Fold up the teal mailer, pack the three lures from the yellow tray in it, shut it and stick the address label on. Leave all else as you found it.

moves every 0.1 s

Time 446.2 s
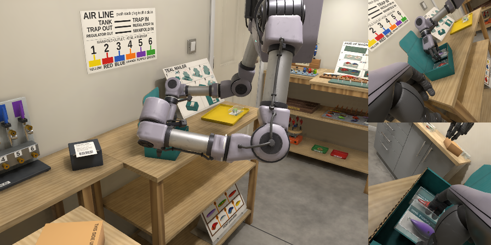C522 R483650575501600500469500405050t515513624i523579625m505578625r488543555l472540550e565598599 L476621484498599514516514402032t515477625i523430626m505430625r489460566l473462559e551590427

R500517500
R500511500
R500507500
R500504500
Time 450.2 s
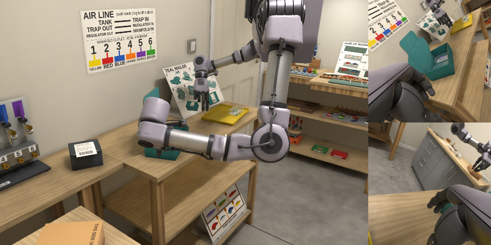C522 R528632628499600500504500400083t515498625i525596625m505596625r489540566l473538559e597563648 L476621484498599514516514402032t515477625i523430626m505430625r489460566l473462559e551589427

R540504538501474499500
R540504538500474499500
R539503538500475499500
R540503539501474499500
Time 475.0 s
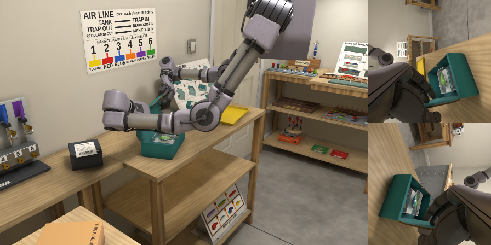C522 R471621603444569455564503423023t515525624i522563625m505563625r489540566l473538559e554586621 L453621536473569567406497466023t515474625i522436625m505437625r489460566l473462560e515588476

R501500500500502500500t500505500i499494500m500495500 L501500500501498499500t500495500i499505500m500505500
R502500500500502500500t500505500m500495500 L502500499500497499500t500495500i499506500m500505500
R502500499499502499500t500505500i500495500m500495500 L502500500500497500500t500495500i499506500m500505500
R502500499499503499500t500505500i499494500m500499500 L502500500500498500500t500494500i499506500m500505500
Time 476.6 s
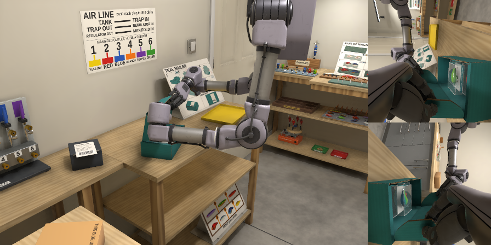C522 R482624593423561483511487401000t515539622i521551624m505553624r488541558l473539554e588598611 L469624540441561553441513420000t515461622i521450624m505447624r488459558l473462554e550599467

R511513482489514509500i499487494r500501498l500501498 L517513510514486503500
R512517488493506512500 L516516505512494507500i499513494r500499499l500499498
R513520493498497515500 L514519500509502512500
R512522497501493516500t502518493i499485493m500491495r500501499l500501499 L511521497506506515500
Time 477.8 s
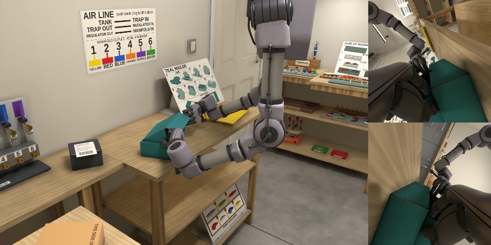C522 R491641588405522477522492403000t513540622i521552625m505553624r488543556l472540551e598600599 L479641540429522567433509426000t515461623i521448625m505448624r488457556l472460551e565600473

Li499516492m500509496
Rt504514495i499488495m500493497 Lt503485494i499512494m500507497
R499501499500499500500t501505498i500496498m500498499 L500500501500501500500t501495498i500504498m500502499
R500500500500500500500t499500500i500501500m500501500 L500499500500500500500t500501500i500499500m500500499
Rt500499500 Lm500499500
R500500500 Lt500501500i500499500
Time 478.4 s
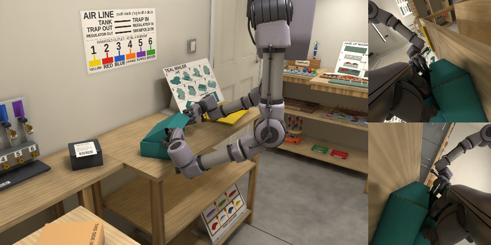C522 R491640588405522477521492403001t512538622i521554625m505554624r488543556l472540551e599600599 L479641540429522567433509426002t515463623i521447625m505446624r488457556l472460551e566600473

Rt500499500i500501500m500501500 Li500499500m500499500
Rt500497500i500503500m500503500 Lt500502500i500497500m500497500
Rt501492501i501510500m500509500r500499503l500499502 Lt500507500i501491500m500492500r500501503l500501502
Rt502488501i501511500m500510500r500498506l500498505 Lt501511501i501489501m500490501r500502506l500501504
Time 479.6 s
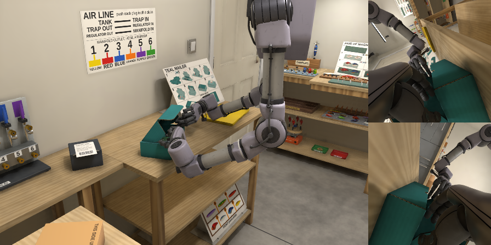C522 R492639588405522477522492403033t515523624i523571625m505571625r489540566l473538559e600600599 L480639540429523567433509426031t515476624i523430625m505430625r489460566l473462559e567600472

R523486496499501499500 L518484490t500511500i501489500m500489500
R527483496494504494500 L514482477498499496500t500511500i501489500m500489500
R526479498489508487500 L504481465496498491500t500510500i501491500m500490500
R523476499484511482500t500499500 L493479457494496486500m500494500
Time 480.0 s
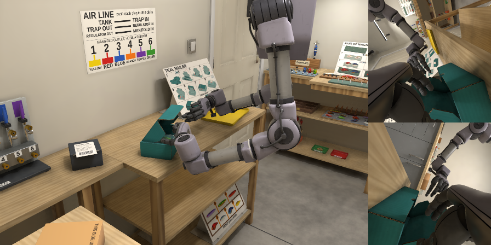C522 R503632586407530481514482403043t515518624i523576625m505576625r489540566l473537559e614597598 L485632531430529565435510425058t515490624i524416625m505416625r489460566l473462559e573597461

R520477501482513479500 L485481458493495483500
R517477502481514478500 L476483473492494477500
R515477502480514478500 L470484490491492471500
R506479498480514479500 L467485501491491468500
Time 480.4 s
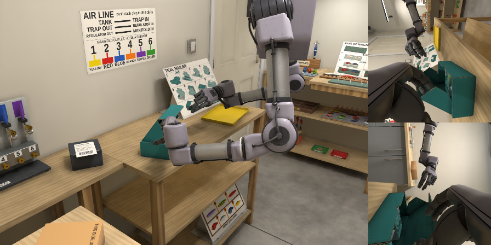C522 R511623587417554486486456411043t515518624i523576625m505576625r489540566l473537559e627593599 L476626518439558554446520418064t515493624i524414625m505414625r489460566l473462559e563593447

R496481493480514478500 L467487503491491467500
R488483489480514478500 L466488503491491467500
R485483488480514478500 L466488504491491466500
R484483488480514477500 L466488505491491466500
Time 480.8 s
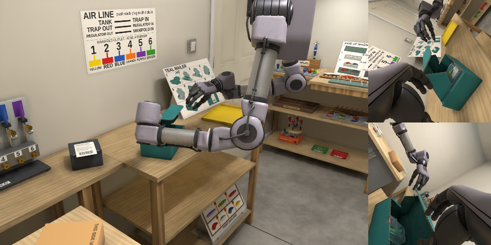C522 R508617583435574483453443433043t515518624i523576625m505576625r489540566l473537559e626593597 L463622519469587538470529409064t515493624i524414625m505414625r489460566l473462559e540593452

R484483488480514477500 L467490507491492467500
R485484489480514478500 L471497520490494474500
R484484488480514477500 L476503535490497481500
R484484489480514477500 L483509547490499488500
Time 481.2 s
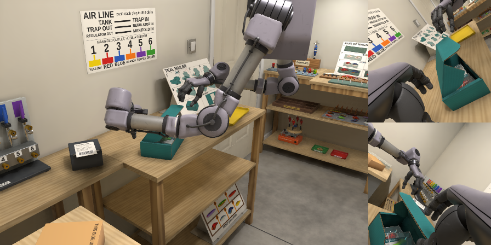C522 R502610577456586472423448462043t515518624i523576625m505576625r489540566l473537559e617597597 L452621527503597523488523403064t515493624i524414625m505414625r489460566l473462559e518589469

R483486489480513478500 L487513550491501493500
R477492486483511482500 L489514551491502496500
R467498482487508486500 L489515553491502497500
R466503482493504492500 L491517551492502497500
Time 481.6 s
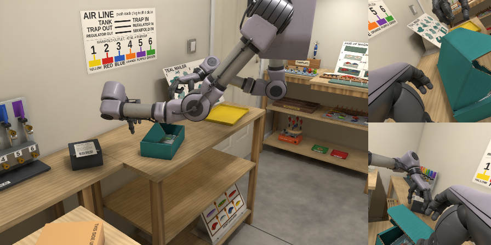C522 R492607571473586457407465487043t515518624i523576625m505576625r489540566l473537559e602600590 L448627549512599509488511401064t515493624i524414625m505414625r489460566l473462559e508583491

R474506486 L497521548494502498500
R486505492 L507527544497501499500
L514531538499500500500
R500500500 L515529529
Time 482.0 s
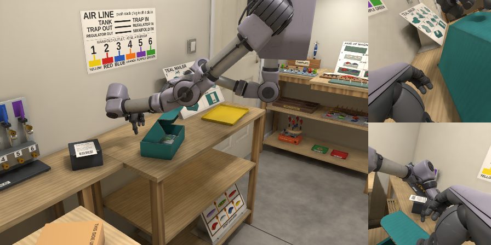C522 R485608567475586455406467488043t515518624i523576625m505576625r489540566l473537559e594601584 L450638567515599503486505401064t515493624i524414625m505414625r489460566l473462559e503576504

L512523522
L506512511
hold
L500500500
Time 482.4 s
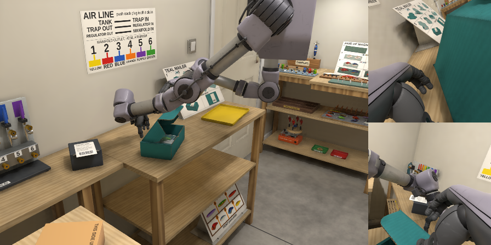C522 R485608567475586455407467488043t515518624i523576625m505576625r489540566l473537559e594601584 L453644573515599503486505401064t515493624i524414625m505414625r489460566l473462559e503575508

hold
L501501500
R500504500 L505507497500499500500
R500508500 L509513495
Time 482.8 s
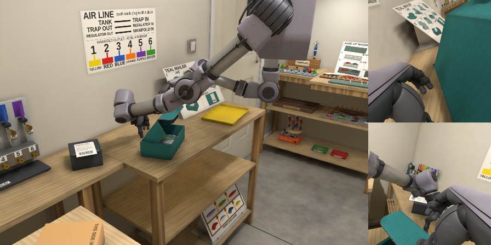C522 R485609567475586455407466488043t515518624i523576625m505576625r489540566l473537559e594601584 L454645572514599503487505401064t515493624i524414625m505414625r489460566l473462559e505576508

R500512500 L510511495500499500500
R499514500 L506504498
R500515500500499500500
R501516499 L502500500
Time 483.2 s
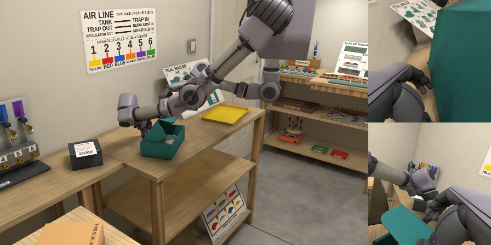C522 R485614567475586455407467487043t515518624i523576625m505576625r489540566l473537559e595601584 L457648571514599503488505401064t515493624i524414625m505414625r489460566l473462559e508579507

R501515500 L501500500
R500515500
R498516500
R495515501500500499500t499500500
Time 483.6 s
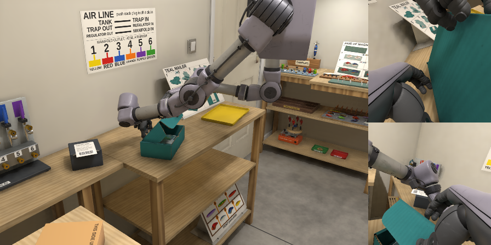C522 R485621567476586455407467487044t516517624i523576625m505576625r489540566l473537559e596601584 L457647571514599503487505401064t514493624i524414625m505414625r489460566l473462559e508580507

R494515501499500498500
R493514502t498501500 Lt502500500
R496515501
R499515500 Lt502500501
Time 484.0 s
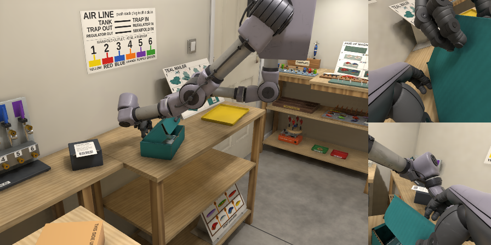C522 R482627568478586454406469487045t516516624i523576625m505576625r489540566l473537559e594601585 L457648571514599503487505401064t514493624i524414625m505414625r489460566l473462559e508579507

R502516499502500504500
R504516499503500508500t497503500
R507516498503500511500 Lt503499500
R508515498502500509500
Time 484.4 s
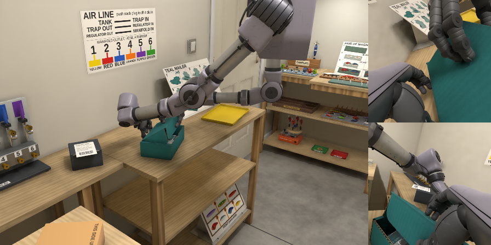C522 R484633567470585456409461486045t516516625i523576625m505576625r489540566l473537559e598600582 L457647571514599503487505401065t514493625i524414625m505414625r489460566l473462559e508579507

R506512498500500499500t497504500
R504509498497500488500
R502507499495500480500t500506499i500499500
R501507499494500476500t501510499i500497500m500494500r500500498l500500498
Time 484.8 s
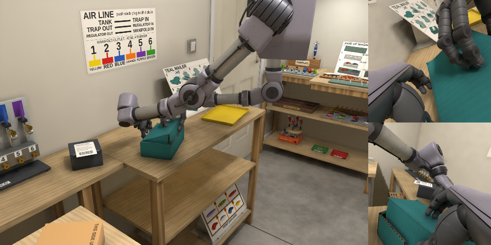C522 R486636567480586453405471488049t514514625i523576625m505580625r489540566l473537559e597600583 L457647571514599503487505401065t515493624i524414625m505414625r489460566l473462559e508579507

R500508500494500475500r500500497
R500510500495500475500t501511499l500500497 Lt503499500
R500511500496499480500t501512498i500498500m500493499r500500497
R500510500497499486500m500494499r500500497l500500498
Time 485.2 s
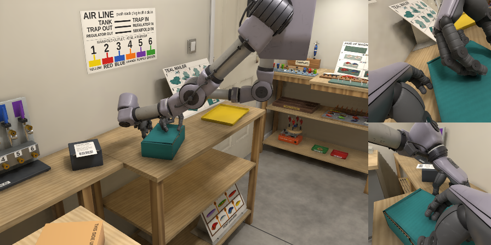C522 R487639566507584446401501489035t515524624i523573625m505575625r489540563l473537556e586601588 L457648571514599503487505401064t517493624i524414625m505414625r489460566l473462559e508580506

R501506500498500492500t500494501i500503501m500501501r500500503l500500503 Lt500499500
R501503500i500504500 Lt499500500
Rm500504502 Lt498500500
R502504500i500501500
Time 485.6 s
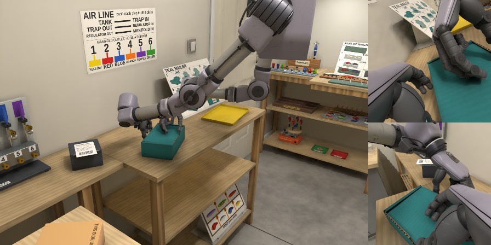C522 R486640566512582444401507489041t515519625i523576625m505574624r489540565l473537559e584601589 L457648571514599503488505401064t516493624i524414625m505414625r489460566l473462559e508580507

R502502500m500504502 L499498500
R503491500501499500500m500505502 L495490500
R503479501501498502500 L490480499
R502470505503492508500m500501501 L491467493
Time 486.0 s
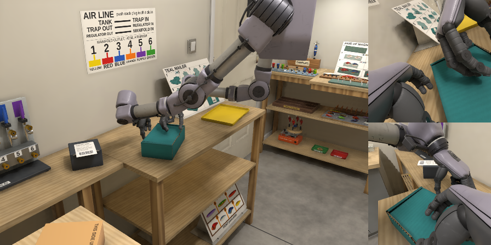C522 R487636567512583445401506488044t515518625i523576626m505578626r489540566l473537559e585601590 L455643571514599503488505401064t515493624i524414625m505414625r489460566l473462559e507579506

R502471511505486514500m500498500 L496459485501499500500
R502477514507483517500m500498499 L506463473503496500500
R502483514507482519500m500498499 L513471463505494501500
R502487514507481519500 L521482456506492501500
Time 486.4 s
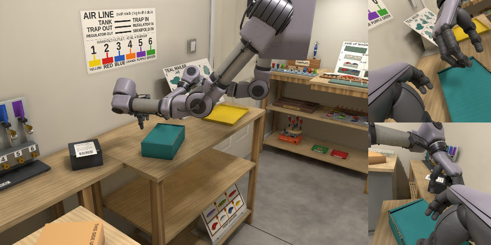C522 R488626572503590456407486465043t515518625i523576626m505576625r489540566l473537559e585601596 L456628561512599508493509401064t515493624i524414625m505414625r489460566l473462559e515587498

R502488514507482519500 L524488455507491501500
R502488515507482519500 L525490454508490501500
R503489514507482519500 L525490453508490501500
R502491512506485516500 L525491454508490501500
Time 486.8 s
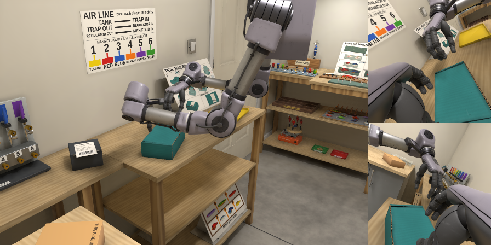C522 R488621579488593464427467440043t515518625i523576626m505576625r489540566l473537559e586600603 L465622542508598520506520402064t515493624i524414625m505414625r489460566l473462559e530595478

R501493509504489512500 L525491454508490501500
R500497505502494506500 L521492462507492501500
L516494471506494501500
L508497485
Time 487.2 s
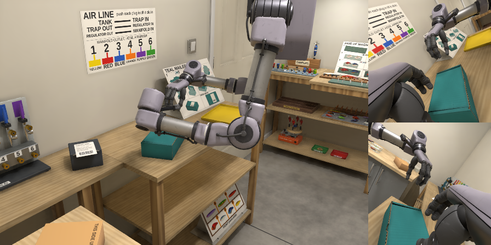C522 R488619582481592466438462431043t515518625i523576626m505576625r489540566l473537559e586599606 L474619527503595531517530406064t515493624i524414625m505414625r489460566l473462559e543595456

hold
hold
L500501499
hold
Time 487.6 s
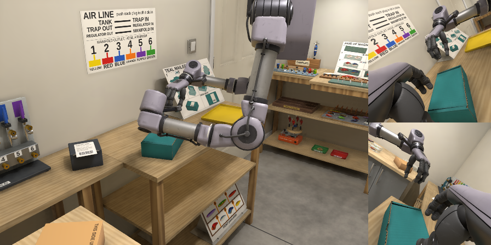C522 R488619582481592467438462431043t515518625i523576626m505576625r489540566l473537559e586599606 L474618525502595532518531407064t515493624i524414625m505414625r489460566l473462559e544594454

hold
hold
R500500499
L500500499
hold
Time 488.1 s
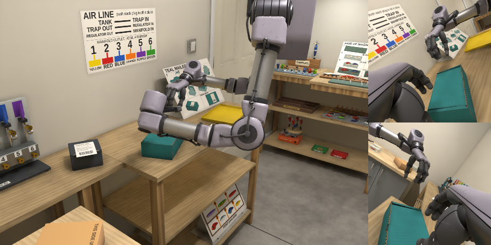C522 R488619581481592467438462431043t515518625i523576626m505576625r489540566l473537559e586599606 L474619525503595532518531407064t515493624i524414625m505414625r489460566l473462559e544594454

hold
hold
B504500499
B517500497
B533499494
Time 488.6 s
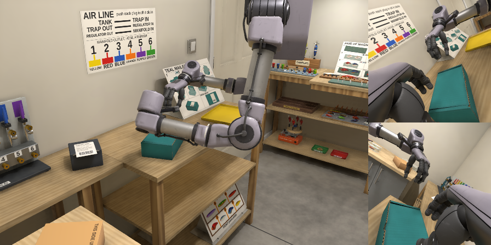C522 R485619583481592467437463432043t515518625i523576626m505576625r489540566l473537559e584600606 L471619527503595532517531406064t515493624i524414625m505414625r489460566l473462559e541594454

R497498501 B543498491
B544498491
B536499493
B519499496
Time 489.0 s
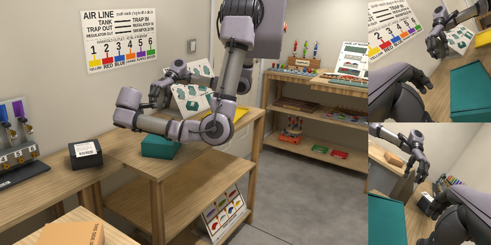C522 R469618591480592467436462433043t515518625i523576626m505576625r489540566l473537559e569599612 L453618535503595532515531406064t515493624i524414625m505414625r489460566l473462559e523594461

hold
hold
hold
hold
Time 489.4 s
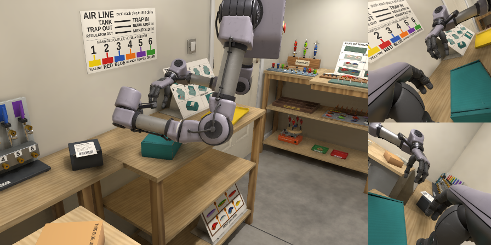C522 R470619591480592467436462433043t515518625i523576626m505576625r489540566l473537559e568599612 L454619535503595532515531406064t515493624i524414625m505414625r489460566l473462559e522594462

hold
L496504495497505507500i500501500m500501500
L491509490494511516500t500496500i500505500m500504500
L486513484491517522500t500493500i499508500m500508500
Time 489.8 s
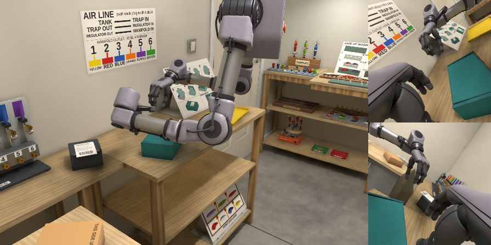C522 R470619591480592467436462433043t515518625i523576626m505576625r489540566l473537559e568599612 L451621532492596527500527404060t515491624i524417625m505416625r489460566l473462559e521594461

L484515481489521526500t500490500i499506500m500510500
L482515480488523527500t500496500i500505500m500505500
L481514480488524527500t500497500i500504500m500504500
L480512480489525526500t500501500i500501500m500501500
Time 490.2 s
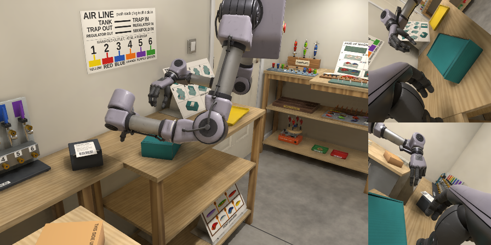C522 R470619591480592467436462433043t515518625i523576626m505576625r489540566l473537559e568599612 L442627523462591519461503408046t515484625i523423625m505424625r489460566l473462559e518592459

L481510481490525524500t500491499i500504500m500505499r500500499l500500499
L481510482490526524500t500499500i500501500m500501500r500501500l500500501
L480509483490526523500t500498500m500501500
L481508484490526522500m500498500r500500501l500500501
